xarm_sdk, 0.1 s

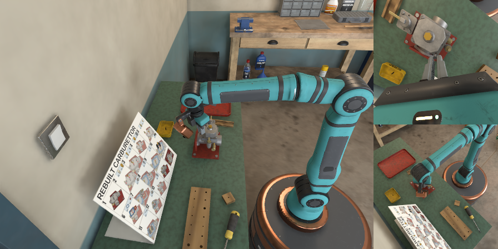R 618 127 146, -11 -18 -98, -86 51 0, 8. Camera 338 846 871, 33 -67 -66, -91 -41 -4
arm.set_servo_cartesian([617.8, 127.4, 146.4, 180.0, -12.2, -120.3])
arm.set_gripper_position(64)

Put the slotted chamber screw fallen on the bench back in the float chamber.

arm.set_servo_cartesian([617.8, 127.8, 134.2, 180.0, -12.1, -119.0])
